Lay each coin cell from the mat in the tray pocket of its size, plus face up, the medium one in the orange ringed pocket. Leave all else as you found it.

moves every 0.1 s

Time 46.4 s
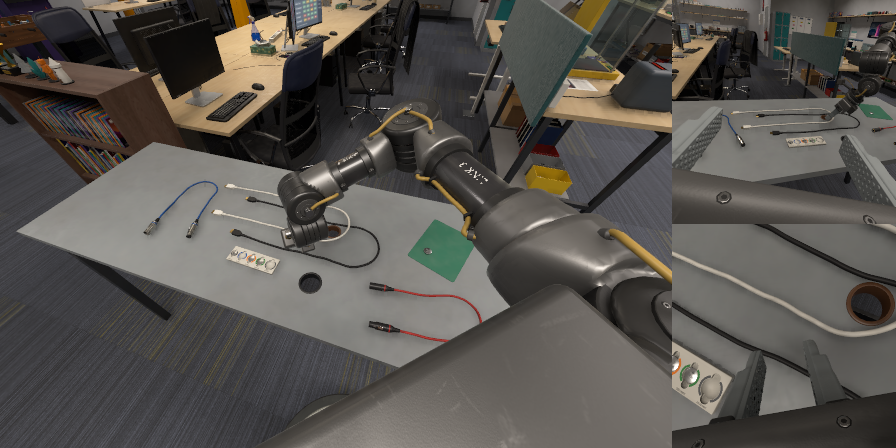C549 R476646364482584551595501532036e533558355 L351582285556507582581513443110e356594184 E476549

R558500501499510499500e529484508
R558499501499510499500e533490505
R558500501499509499500e538495505
R558501501499509499500e540498504
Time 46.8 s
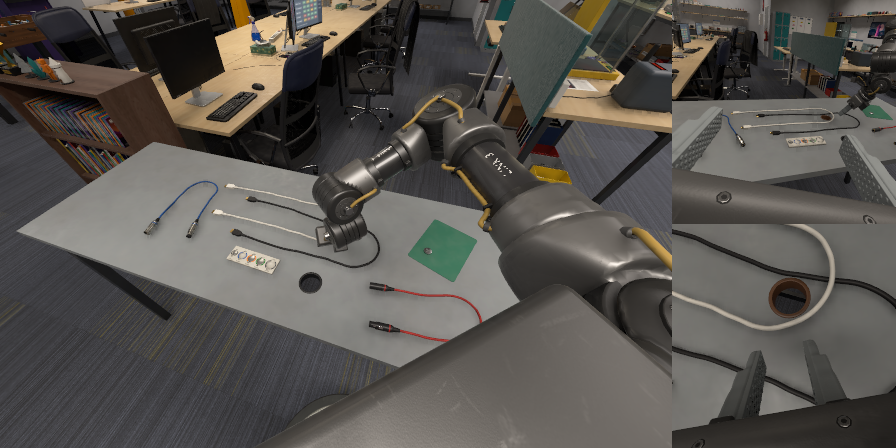C549 R499645364489585552598501520036e548554357 L351582285556507582581513443110e356594184 E476549

R558502502499509499500e542498502
R558503501499509499500e544499500
R557502501500509500500e546498498
R557503500500509500500
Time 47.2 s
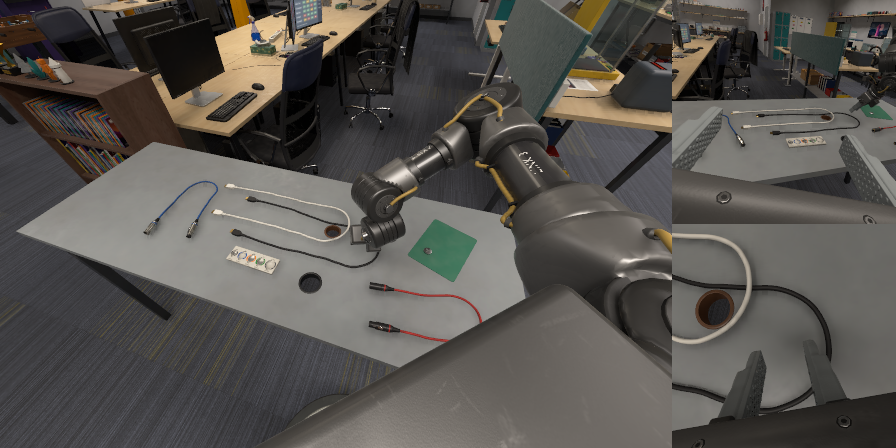C549 R523646365496585553600501507036e566553357 L351582285556507582581513443110e356594184 E476549

R557503501499509500500
R556505501499509499500
R557506501499509499500
R556507500500509500500
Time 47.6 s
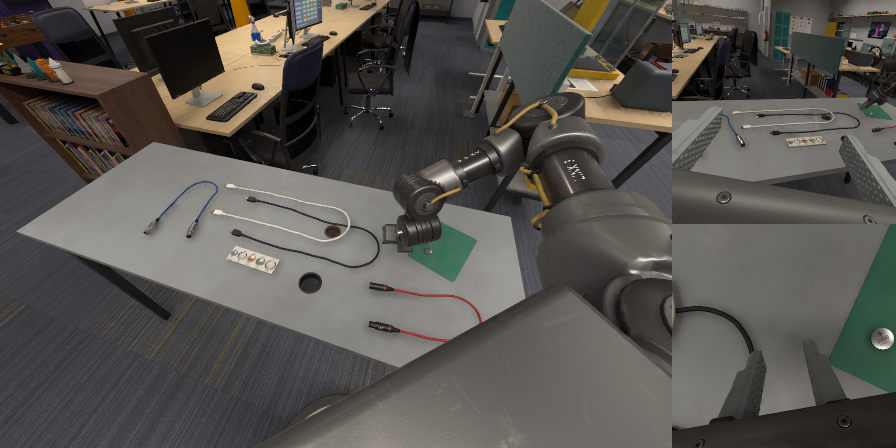C549 R543648365502586552600500496036e589555352 L351582285556507582581513443110e356594184 E476549

R555508501500508500500
R552509501500506500500
R546511501499504500500
R534511501500502500500
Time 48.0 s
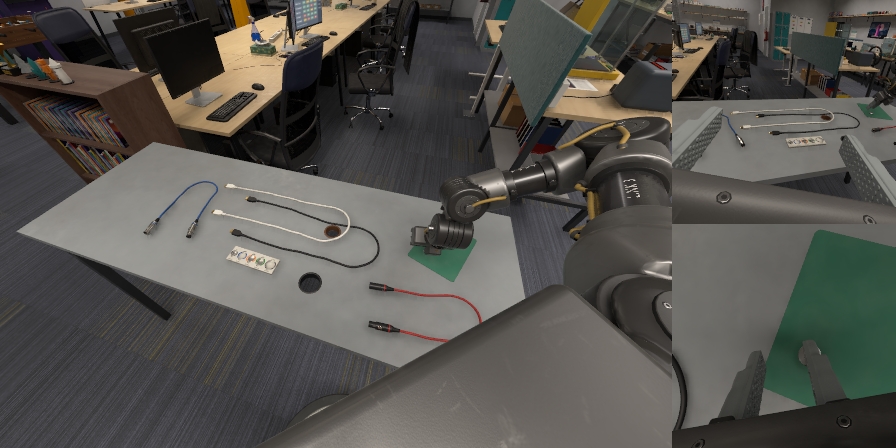C549 R567653366507586551599500486036e613558338 L351582285556507582581513443110e356594184 E476549

R523510501
R511506500
hold
hold
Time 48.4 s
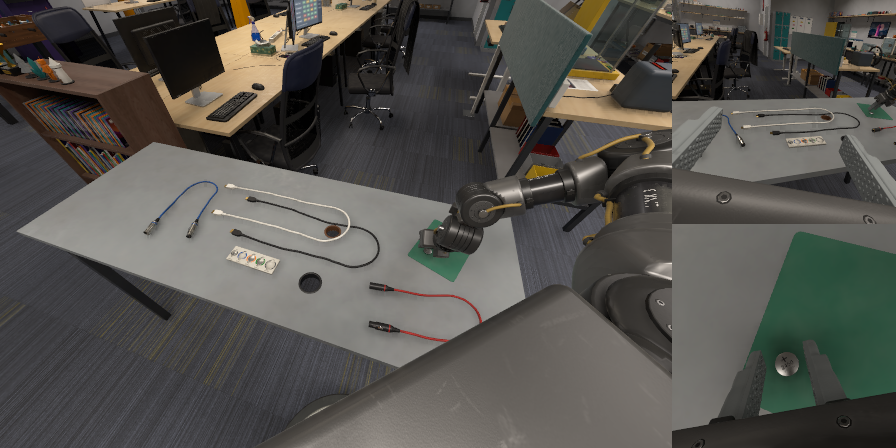C549 R571655366507586551599500486036e620559332 L351582285556507582581513443110e356594184 E476549

hold
R500504500
R500508500
R499509500
R499508499
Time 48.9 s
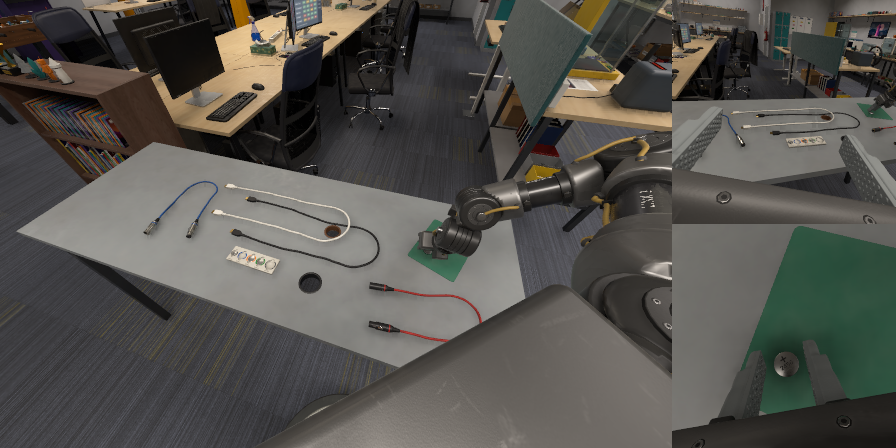C549 R571657366507586551599500486036e620561332 L351582285556507582581513443110e356594184 E476549

R499506500
R500504500
hold
hold
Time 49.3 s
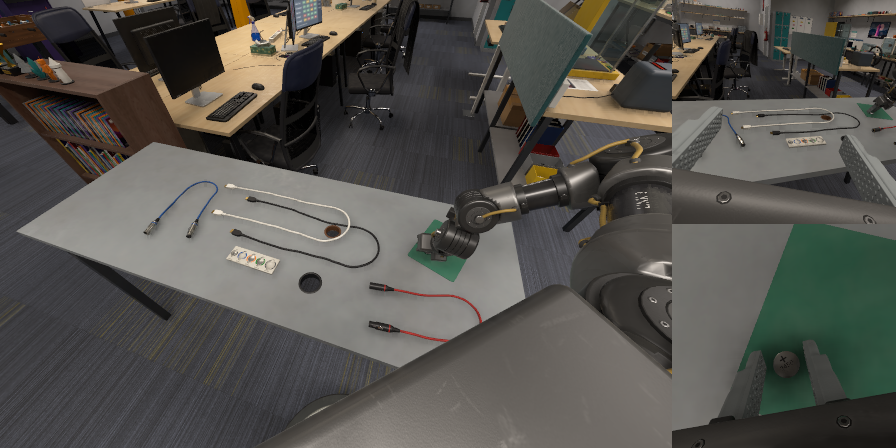C549 R571659366507586551599500486036e619562333 L351582285556507582581513443110e356594184 E476549

hold
R500500499500500500490
hold
hold
hold
